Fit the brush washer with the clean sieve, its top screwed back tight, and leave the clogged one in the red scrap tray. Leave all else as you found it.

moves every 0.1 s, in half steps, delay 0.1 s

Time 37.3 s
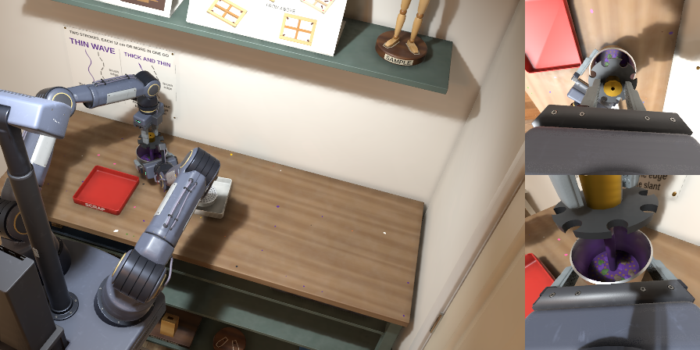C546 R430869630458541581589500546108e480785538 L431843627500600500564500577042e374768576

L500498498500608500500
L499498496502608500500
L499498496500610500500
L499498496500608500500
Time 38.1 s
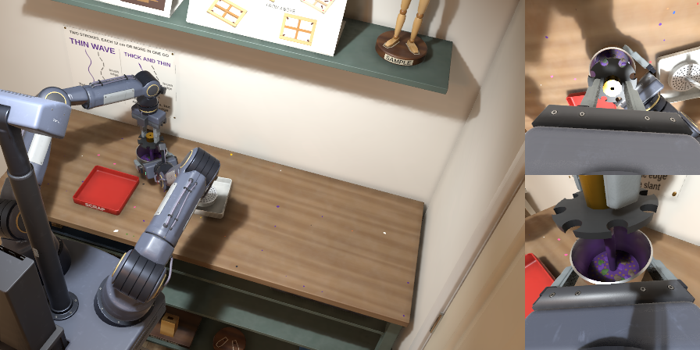C546 R430869630458541581589500546108e480785538 L431843627500600500583500444042e370773579

hold
hold
L500498498502500500460
L500498498502500500460
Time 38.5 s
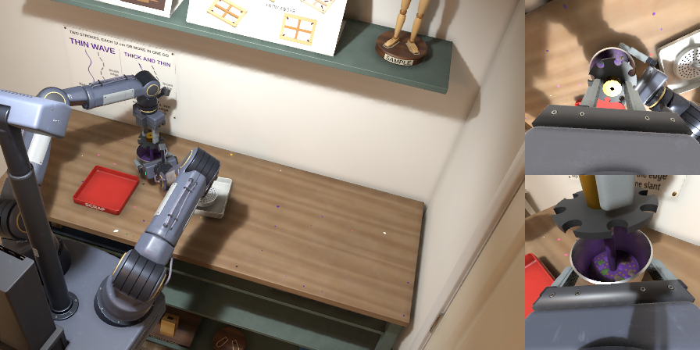C546 R430869630458541581589500546108e480785538 L431843627500600500576500435042e369773580

L500498498500500500460
hold
hold
L499498496500500500469
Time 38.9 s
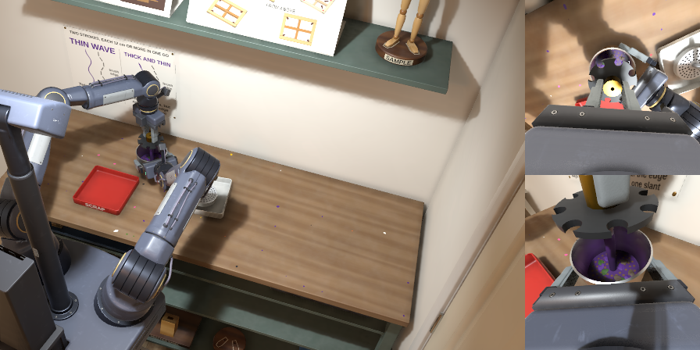C546 R430869630458541581589500546108e480785538 L431843627500600500576500435031e369773580

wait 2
L499498496500476500500
L499498496500434500500
L501498496500404500500
L501496496500394500500
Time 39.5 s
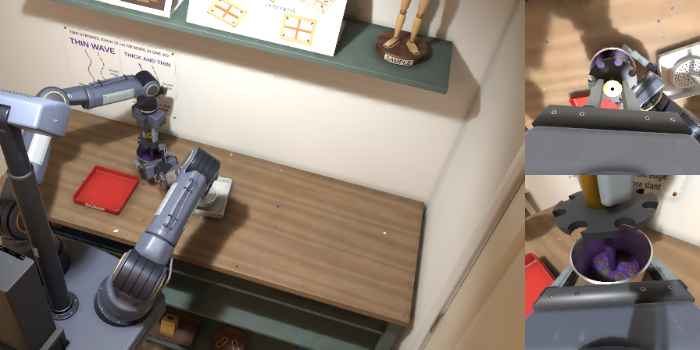C546 R430869630458541581589500546108e480785538 L431843627500600500593500462031e370772579

L500496498500394500500
L500498498500392498500
L500496498500390498500
L501496496500392500500
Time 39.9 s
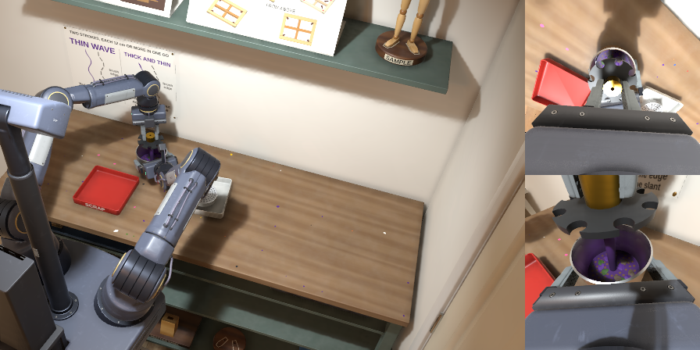C546 R430869630458541581589500546108e480785538 L431843627500600500592500539031e373769577

L501496496500390500500
L499496496500392500500
L499496496500392498500
L499496496500390498500e509498496
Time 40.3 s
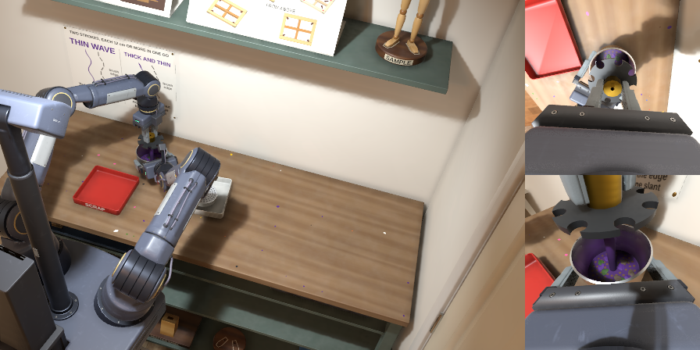C546 R430869630458541581589500546108e480785538 L431843627500600500546500589031e375767575

L500496498500390500500
L500496498500392500500
L500496498500392500500
L499496496500390500500
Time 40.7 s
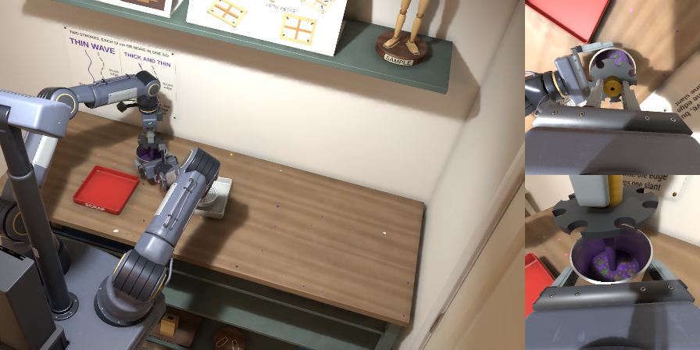C546 R430869630458541581589500546108e480785538 L431843628500600500460500591031e378765572

L499496496500392500500
L499496496500390500500
L499496496500390498500
L499496496500392500500
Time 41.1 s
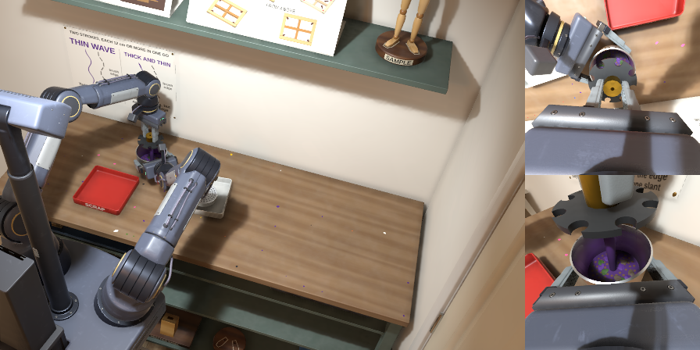C546 R430869630458541581589500546108e480785538 L431843627500600500407500536031e381763570

L499496496500392500500
L501496496500392500500
L499496496500394500500
L499496496500390500500
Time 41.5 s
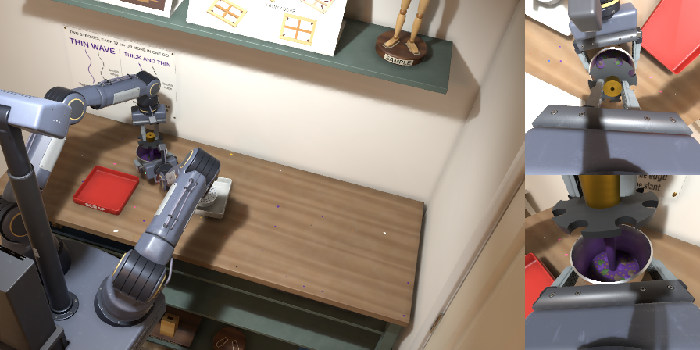C546 R430869630458540581589500546108e480785538 L431843627500600500409500459031e385762567

L499496496500392498500
L499496496500390498500
L499496496500392500500
L501496496500390500500
